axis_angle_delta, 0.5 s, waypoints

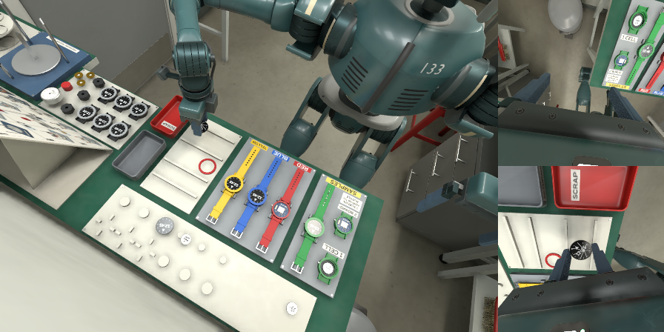R 361 -347 61, -1 -1 -100, -95 -31 1, 40. L 343 232 179, 0 0 -100, 0 -100 0, 110. Base. Camera 676 -68 622, -44 -17 -88, -51 85 9

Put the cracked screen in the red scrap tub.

right position: -2.4 -9.5 -0.8; rotation: -0.01 0.00 -1.00 14.4; gripper: 3.7
left position: 0.0 0.0 0.0
